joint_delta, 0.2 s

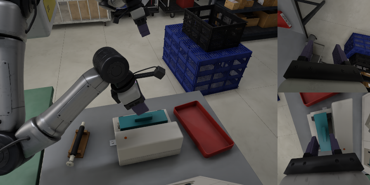R joints -16 38 19 139 -138 98 18, 338 -394 154, 42 0 -91, 0 -100 0, 35. L joints 52 24 -64 121 47 -95 -104, 447 16 192, 31 -27 -91, 10 96 -25, 59. Torso joints 383. Base. Camera 252 -803 583, 15 73 -67, 98 -21 -1

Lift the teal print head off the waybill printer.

R500493480480480478492497
